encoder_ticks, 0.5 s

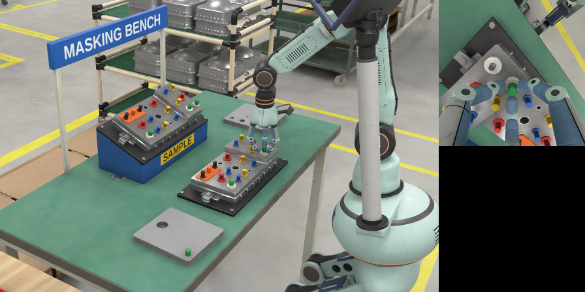R joints -17 -5 128 -6 49 -88, 290 84 100, -4 -4 -100, -33 95 -2, 21, tips 0 -19 147, 16 9 147, -16 9 146. Torso joints 169. Base. Camera -379 1573 949, 43 -77 -46, -86 -51 4
1852,1992,3507,1977,2605,1049,21,0,-19,147,16,9,147,-16,9,146,169,0,0,2048

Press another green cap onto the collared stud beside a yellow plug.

1869,1946,3509,2009,2617,1013,4,0,-9,147,7,4,147,-9,5,147,169,0,0,2048
